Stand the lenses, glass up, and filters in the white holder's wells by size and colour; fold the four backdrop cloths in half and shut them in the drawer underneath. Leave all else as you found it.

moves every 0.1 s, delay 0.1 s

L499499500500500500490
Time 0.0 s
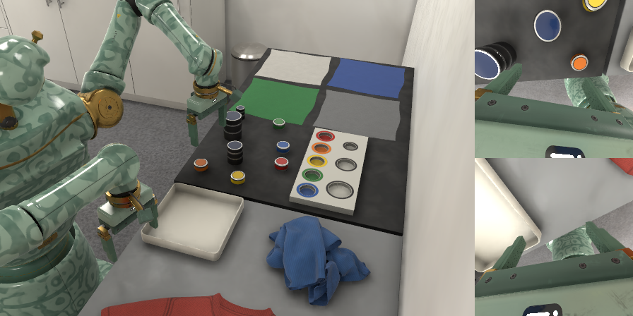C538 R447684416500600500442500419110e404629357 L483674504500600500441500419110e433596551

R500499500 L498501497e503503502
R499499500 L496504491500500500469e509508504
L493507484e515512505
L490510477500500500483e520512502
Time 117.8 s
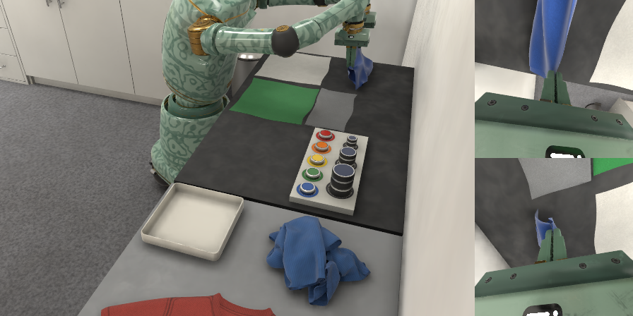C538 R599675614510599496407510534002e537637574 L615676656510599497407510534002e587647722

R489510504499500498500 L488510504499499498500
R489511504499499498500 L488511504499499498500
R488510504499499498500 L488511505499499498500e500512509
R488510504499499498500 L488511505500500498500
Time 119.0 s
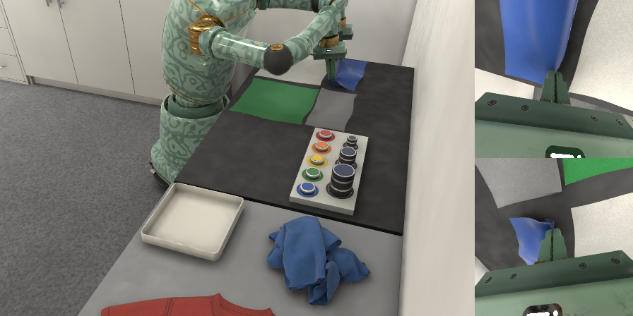C538 R586689619519598493407520531002e532647566 L601690661519598494407520531002e587657733

R496503501 L496503501
R498502501 L498501501
hold
hold
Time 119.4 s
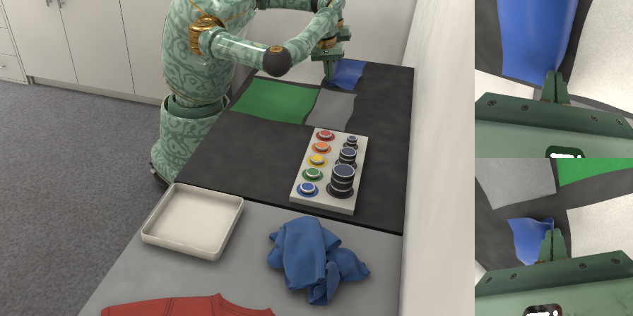C538 R585690619519598493407521531002e532647565 L600691661520598493407521531002e587658734

hold
R499498500499500500514 L499498500500500499514
R499497500499500500530 L499497500500500499530
R500497500e500503499
R500496500500500500509 L500496500500500500509
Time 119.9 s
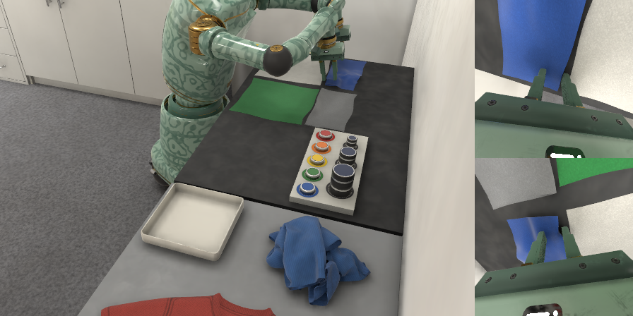C538 R585689619519598493407521531032e532647566 L600690661520598493407522531032e587658734

R499492500 L500491501501500501500
R498485501501500501507 L498485501501500501507
R496479502501500502500 L495479501501500503500
R493475502502500504505 L493475502502500505505
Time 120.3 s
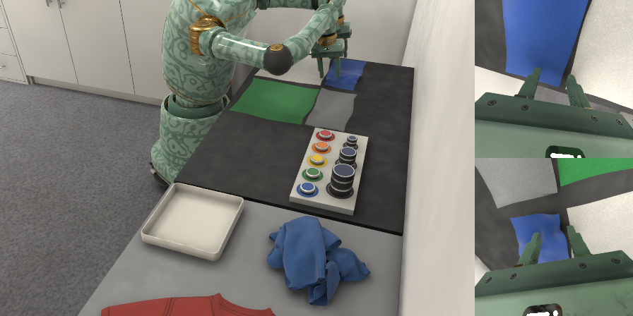C538 R585685619518598493407519531048e532644566 L599686662519598494407520531048e588652734

R488474504502500507500 L488474504502500507500e500476498
R484477505503500508500 L483477505503500508500e499478499
R483483506503500508500 L483483506503500508500
R484488505502500507503 L484488506503500507503
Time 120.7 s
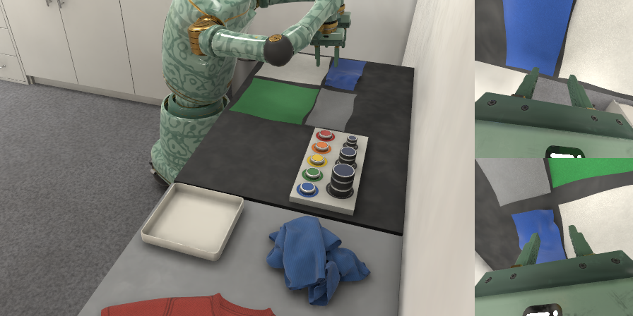C538 R579674621508600497406509532053e532638567 L594675663508600498405509531053e587642733

R487492505502500506500 L487492505502500506500
R490494504501500504500 L490494504501500504500
R495496502 L494496502501500502500
R498498501500500501500
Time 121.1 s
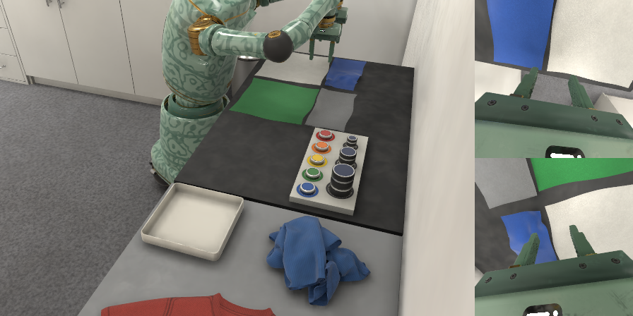C538 R575671623501600499405501532056e532636567 L589672665501600500405501532056e587639734

hold
hold
B498500500
B492499500
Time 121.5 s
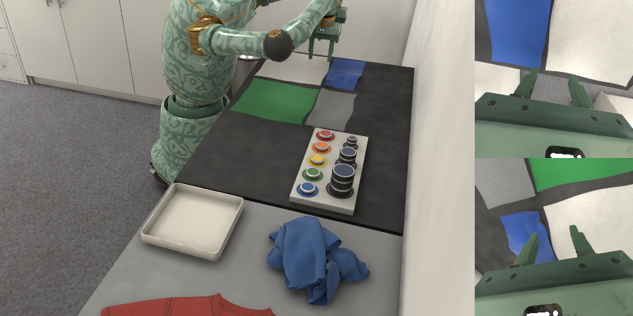C538 R574671623500600499405500532056e532636567 L588672665500600501405500532056e587638734

B483497500
B474496500
B466494501
B458493501
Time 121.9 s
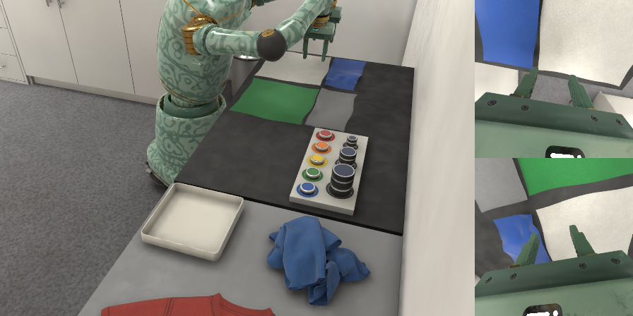C538 R566671624500600499405500532056e521636569 L580672667500600501405500532056e576638736

L499499500 B452492500
B446491500
B440490501
B436489500
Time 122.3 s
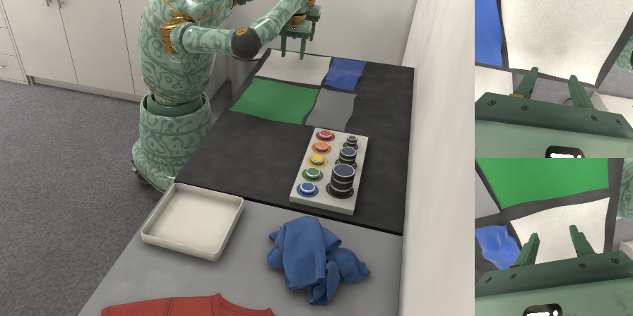C538 R547671627500600499405500531056e504636572 L561672670500600501405500532056e559638738

B434488500
B433488501
B432489501
B433489500
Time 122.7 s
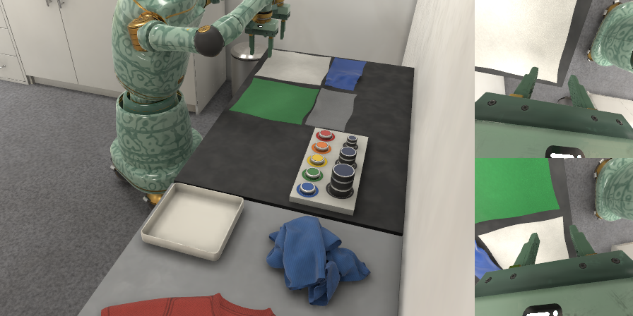C538 R514671632500600499405500531056e468636577 L528672675501600501405500531056e523638744

B436489500
B440490500
B444490501
B449491501
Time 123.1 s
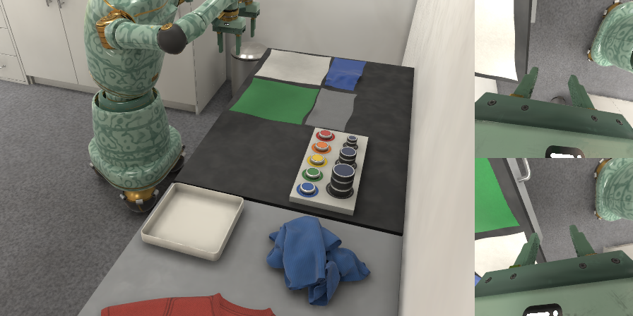C538 R486671637500600499405500531056e441636581 L500672679501600501405500531056e496638748

B457493500
B464494500
B472495500
B481497500
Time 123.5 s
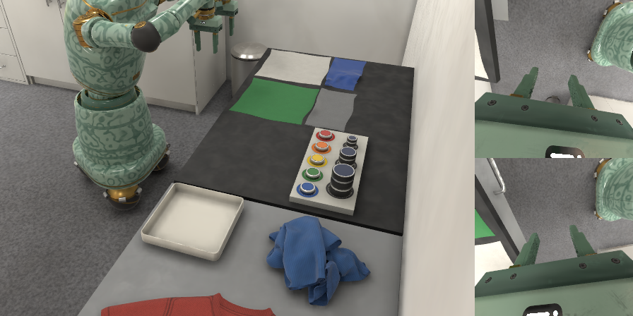C538 R470671639500600499405501531056e428636583 L484672682501600501405500531056e482638750

B490498500
hold
hold
hold
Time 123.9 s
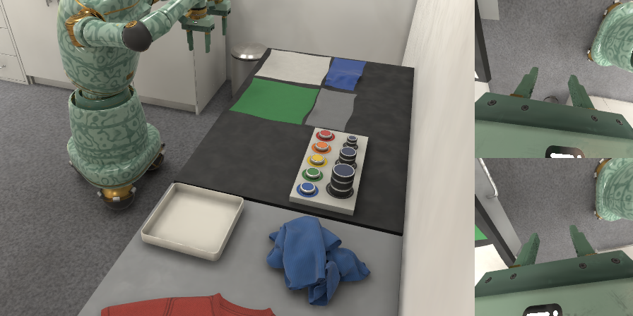C538 R465671640500600499405500531056e423636584 L479672682501600501405500531056e477638751

hold
hold
hold
R501502493499500498500
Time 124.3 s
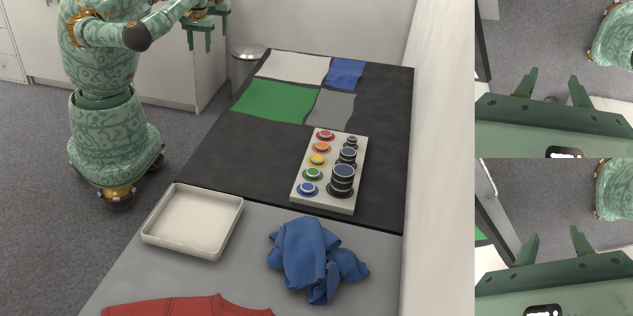C538 R465671640500600499405500531056e423636584 L479672682501600501405500531056e477638751

R504505485499500496495
R506508476499500495500
R508511470498500494496
R510513464497500492500
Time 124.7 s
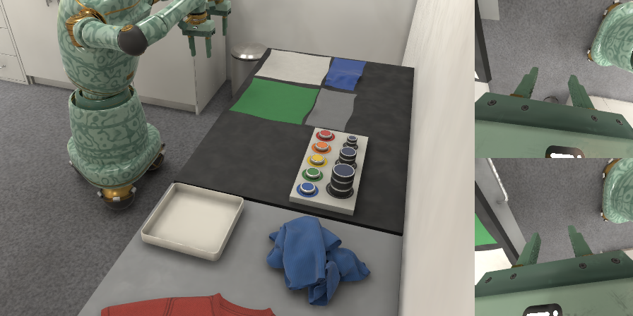C538 R468675630508600497405508531047e418638578 L479672682501600501405500531056e477638751

R511515460497499491495
R512515459497499491500
R512515459497500490496
R511514460497500490500
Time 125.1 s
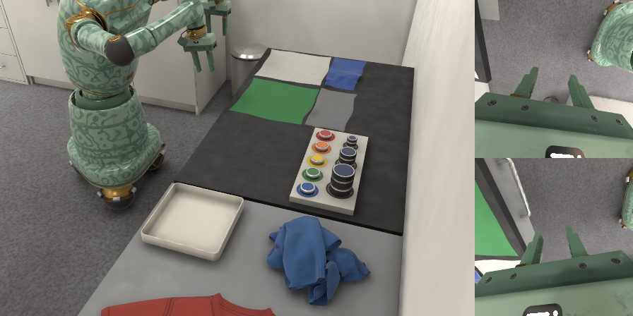C538 R474682612522597493407523530038e408643569 L479672682501600501405500531056e477638751

R511515460496500491496
R513517463496500491500
R514521469497500491497
R514525478498500493500
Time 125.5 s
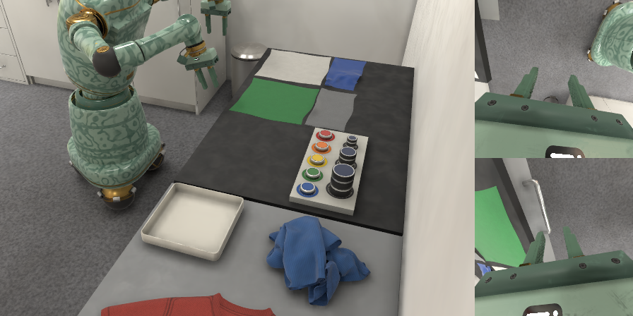C538 R480690596535593489411536528031e400650563 L479672682501600501405500531056e477638751

R513527486499500496500
R512526493499500497500e501519502
R511523496499500497497
R508518498
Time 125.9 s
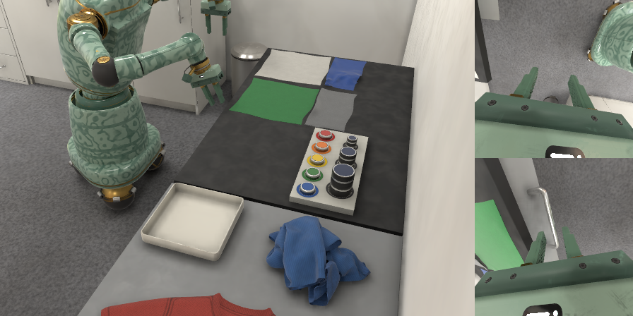C538 R485701591539591487413541528028e400658564 L479672682501600501405500531056e477638751

R505512500500500499500
R502505500
R500501500
hold
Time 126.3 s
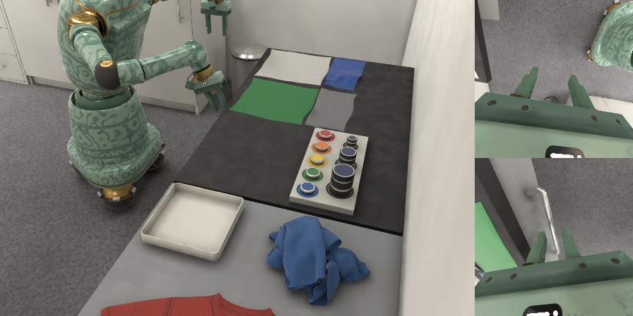C538 R487705591540591487414542528028e401659564 L479672682501600501405500531056e477638751

hold
R501503500
R503507499
R505511499
R507513498
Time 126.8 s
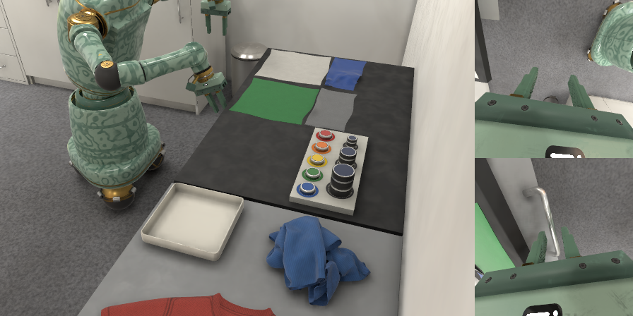C538 R488707591540591487414542528028e401661565 L479672682501600501405500531056e477638751

R506513498
R505512498
R504508499
R502506500
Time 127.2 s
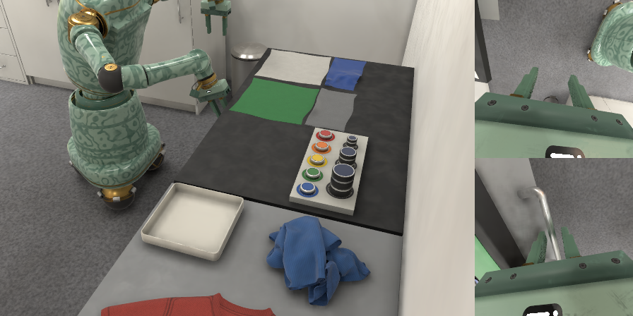C538 R491713590540591487414542528028e403664567 L479672682501600501405500531056e477638751

hold
R500500500
hold
hold
hold
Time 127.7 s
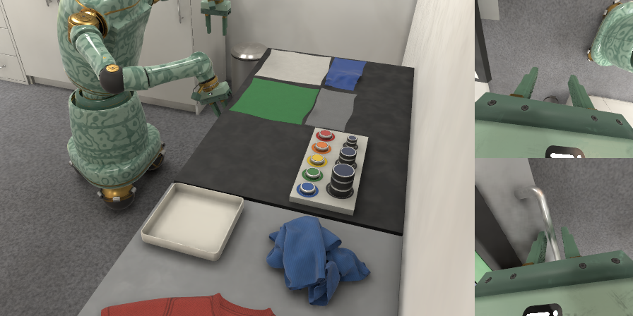C538 R492714590540591487414542528028e403664567 L479672682501600501405500531056e477638751

hold
R499499500
R499499499
hold
R499499500
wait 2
R499499500499500500493
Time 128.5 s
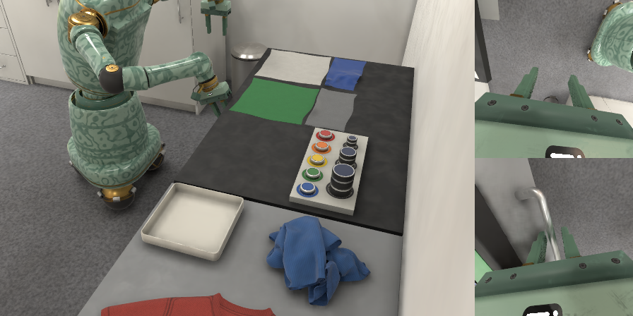C538 R491714589540591487414542528028e403664567 L479672682501600501405500531056e477638751

hold
R500499501500499499493
hold
R499500501500500500495
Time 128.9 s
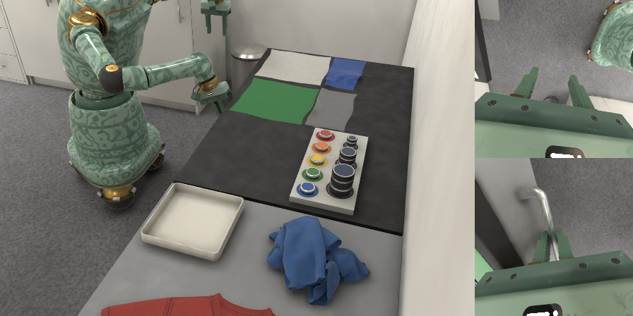C538 R492714589541590487414543527014e403664566 L479672682501600501405500531056e477638751

hold
R499501501500500501496
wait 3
R497500501
R496500501
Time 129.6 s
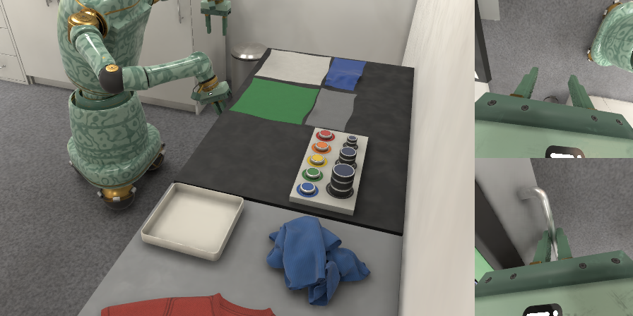C538 R491714589541590487414543528012e403664566 L479672682501600501405500531056e477638751

R494500502
R493500503
hold
hold
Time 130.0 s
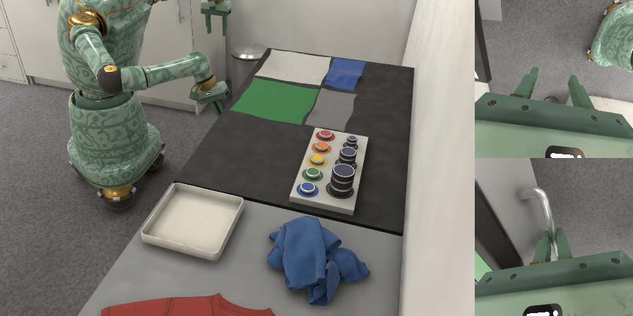C538 R490714590541590487414543528012e402664566 L479672682501600501405500531056e477638751

hold
R495500502
R490500503
R485500505
R482500506
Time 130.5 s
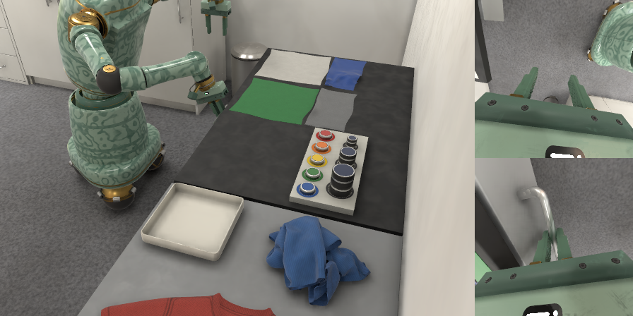C538 R487714591541590487414543528012e399664565 L479672682500600501405500531056e477638751

R480500507
R478500508
R477500508
R477500508
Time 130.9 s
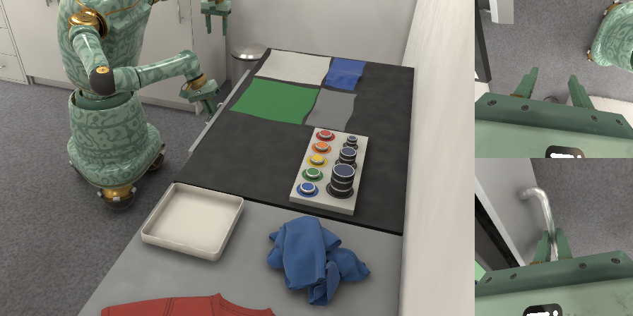C538 R479714593541590487414543528012e394664562 L479672682500600501405500531056e477638751

R477500508
R477500508
R478500508
R478499508
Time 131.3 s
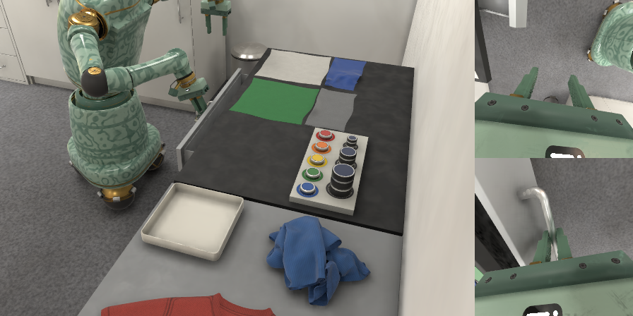C538 R471714596541590487414543528012e390663560 L479672682500600501405500531056e477638751

R477499508
R477499508
R478499508
R478499508
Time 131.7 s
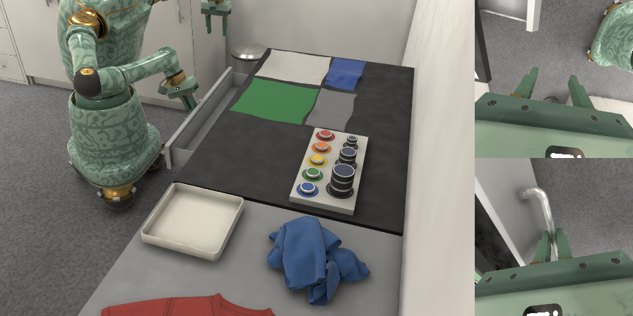C538 R460714600541590487414543528012e383663558 L479672682500600501405500531056e477638751

R477499508501500500500
R477499508
R479499507
R481499507
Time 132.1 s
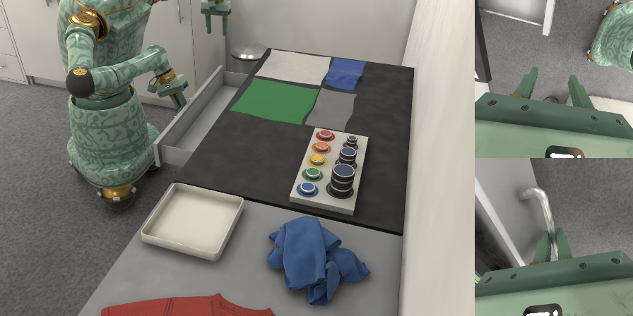C538 R450714603541590487414543528012e378662556 L479672682500600501405500531056e477638751

R484498506
R486498505
R489498504
R492498503
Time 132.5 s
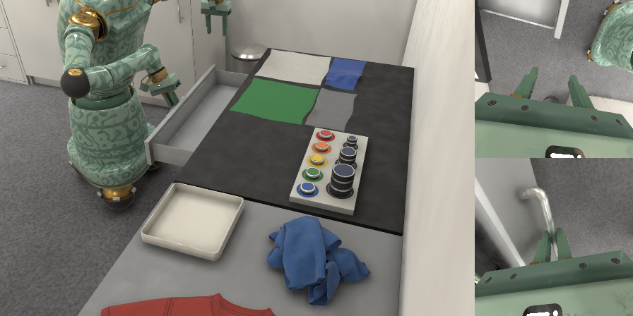C538 R445714604541590487414543528012e376662556 L479672682500600501405500531056e477638751

R495498502
hold
hold
hold
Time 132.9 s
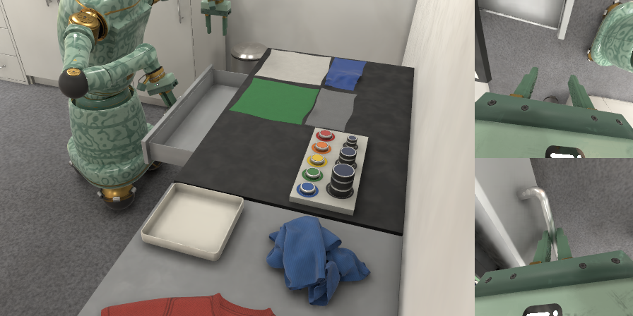C538 R443714605541590487414543528012e375662556 L479672682501600501405500531056e477638751

R499498501500499500516
hold
hold
hold
hold
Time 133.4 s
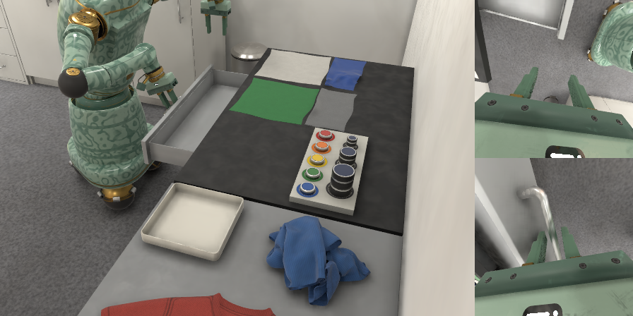C538 R442714605541590487414543527028e375662556 L479672682501600501405500531056e477638751

hold
hold
R498497500501500502500 L500499500
R497493501501500504500 L501500500
R495489502502500506500 L501500499
